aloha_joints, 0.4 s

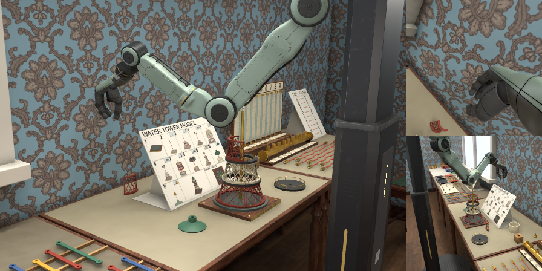R joints -24 33 94 -22 -90 4, 723 209 1079, 10 -24 -97, 99 14 7, 24, tips 20 35 149, 30 77 150, 8 78 150, -13 48 80. Torso joints 726. Base. Camera -443 1256 1348, 57 -79 -22, -81 -59 1
[-0.427, 0.578, 1.649, -0.381, -1.564, 0.076, 0.21, 0.020, 0.035, 0.149, 0.030, 0.077, 0.150, 0.008, 0.078, 0.150, -0.013, 0.048, 0.080, 0.726, 0.000, 0.000, 0.000]

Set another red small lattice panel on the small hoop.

[-0.428, 0.577, 1.653, -0.382, -1.565, 0.076, 0.21, 0.019, 0.034, 0.149, 0.030, 0.077, 0.150, 0.008, 0.078, 0.150, -0.013, 0.048, 0.080, 0.726, 0.016, 0.000, 0.000]
